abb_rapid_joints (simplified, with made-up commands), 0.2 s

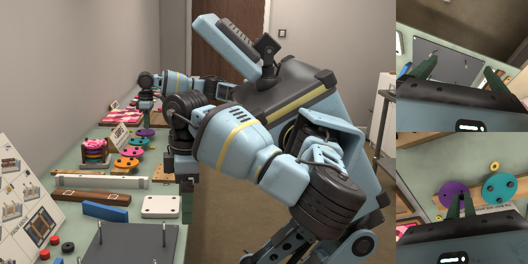R joints 110 71 -70 75 84 -98 12, 514 -569 78, -1 0 -100, 14 99 0, 12. L joints 136 76 -80 118 106 -110 45, 401 384 202, 0 0 -100, 0 100 0, 110. Torso joints 353. Base. Camera 448 1102 604, -10 -94 -32, -100 10 2
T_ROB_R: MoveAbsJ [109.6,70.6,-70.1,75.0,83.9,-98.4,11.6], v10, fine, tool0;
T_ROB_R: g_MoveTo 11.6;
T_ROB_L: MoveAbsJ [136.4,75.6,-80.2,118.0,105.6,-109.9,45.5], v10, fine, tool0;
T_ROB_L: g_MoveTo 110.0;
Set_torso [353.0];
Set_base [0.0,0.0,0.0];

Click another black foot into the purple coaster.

T_ROB_R: MoveAbsJ [109.2,70.2,-70.2,74.2,83.7,-97.9,11.1], v30, fine, tool0;
T_ROB_R: g_MoveTo 0.0;
Set_base [-0.2,-0.1,0.0];
